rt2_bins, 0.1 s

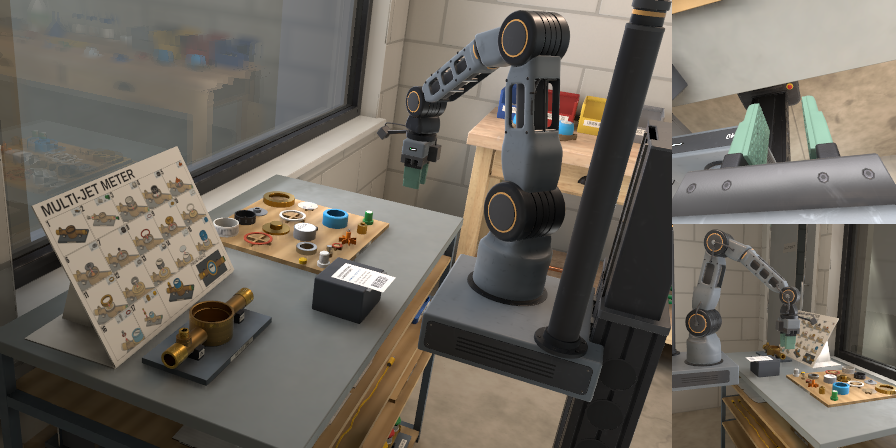R 335 -219 205, 0 0 -100, -4 -100 0, 36. Base. Camera -29 1240 694, 33 -86 -38, -92 -39 10

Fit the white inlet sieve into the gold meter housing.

0 138 140 119 127 129 125 171 128 128 128
